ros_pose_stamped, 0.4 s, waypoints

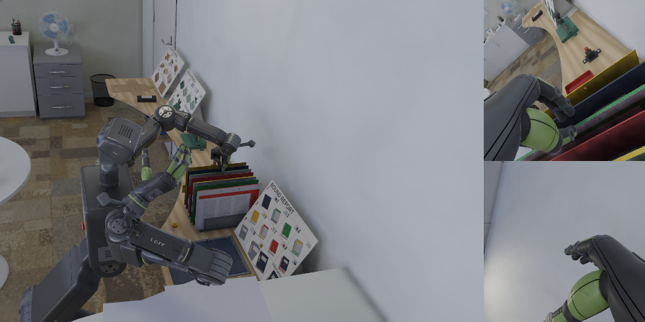R 140 -297 1512, 32 76 56, 75 -56 34, 96, tips 15 -12 123, 21 106 124, 4 106 125, -13 107 122, -28 104 102. L 546 326 1046, 0 7 -100, 1 -100 -7, 12, tips 15 -33 124, 24 -60 125, 7 -60 126, -10 -40 66, -21 -40 59. Base. Camera -91 -1352 2117, 35 80 -50, 93 -34 10
right_pose: {position: {x: 0.1401, y: -0.2975, z: 1.5115}, orientation: {x: -0.327, y: -0.336, z: -0.821, w: 0.326}}
right_gripper: {position: 0.0960}
right_thumb: {thumb_x: 0.0149, thumb_y: -0.0120, thumb_z: 0.1231}
right_index: {index_x: 0.0211, index_y: 0.1056, index_z: 0.1242}
right_middle: {middle_x: 0.0040, middle_y: 0.1063, middle_z: 0.1253}
right_ring: {ring_x: -0.0125, ring_y: 0.1067, ring_z: 0.1216}
right_little: {little_x: -0.0281, little_y: 0.1044, little_z: 0.1022}
left_pose: {position: {x: 0.5457, y: 0.3261, z: 1.0464}, orientation: {x: -0.999, y: -0.006, z: -0.001, w: 0.035}}
left_gripper: {position: 0.0116}
left_thumb: {thumb_x: 0.0151, thumb_y: -0.0335, thumb_z: 0.1244}
left_index: {index_x: 0.0237, index_y: -0.0603, index_z: 0.1254}
left_middle: {middle_x: 0.0066, middle_y: -0.0599, middle_z: 0.1255}
left_ring: {ring_x: -0.0097, ring_y: -0.0405, ring_z: 0.0661}
left_little: {little_x: -0.0209, little_y: -0.0396, little_z: 0.0592}
base: {forward: 0.0000, left: 0.0000, turn_left: 0.000}

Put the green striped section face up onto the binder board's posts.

right_pose: {position: {x: 0.1398, y: -0.2974, z: 1.5115}, orientation: {x: -0.327, y: -0.336, z: -0.821, w: 0.325}}
left_pose: {position: {x: 0.5440, y: 0.3272, z: 1.0265}, orientation: {x: -1.000, y: -0.010, z: -0.002, w: 0.017}}
left_gripper: {position: 0.0112}
left_index: {index_x: 0.0238, index_y: -0.0603, index_z: 0.1250}
left_middle: {middle_x: 0.0066, middle_y: -0.0600, middle_z: 0.1256}
left_ring: {ring_x: -0.0097, ring_y: -0.0404, ring_z: 0.0664}
left_little: {little_x: -0.0215, little_y: -0.0394, little_z: 0.0589}
base: {forward: -0.0002, left: 0.0000, turn_left: 0.000}
